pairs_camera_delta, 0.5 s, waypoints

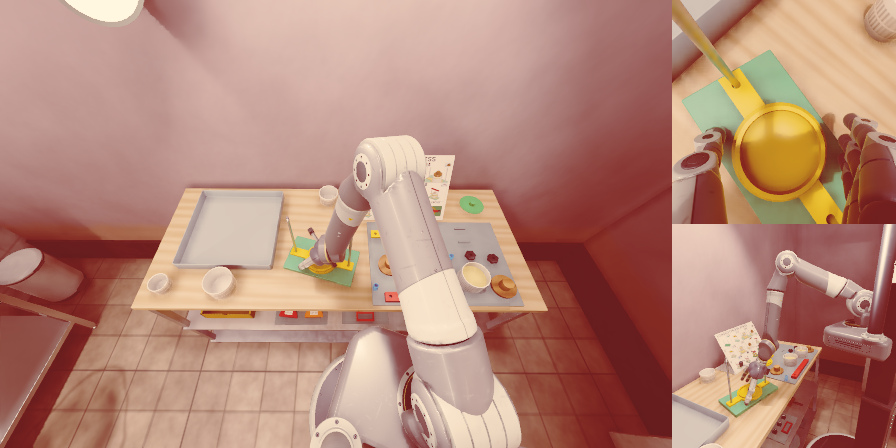R -64 124 1044, -19 18 96, 82 -51 26, 152, tips 0 -91 176, 30 87 179, 0 86 179, -30 91 178. Base. Head 19 55. Camera 980, 0 -57 -82

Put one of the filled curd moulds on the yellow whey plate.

position x=-3 y=-64 z=-41 rotation rx=-1.8 ry=+2.1 rz=+0.8 grip=-21 thumb thumb_x=+0 thumb_y=+13 thumb_z=+0 index index_x=+0 index_y=-12 index_z=+0 middle middle_x=+0 middle_y=-12 middle_z=+0 ring ring_x=+0 ring_y=-15 ring_z=+1 | base forward=+0 left=+0 turn_left=+0.0
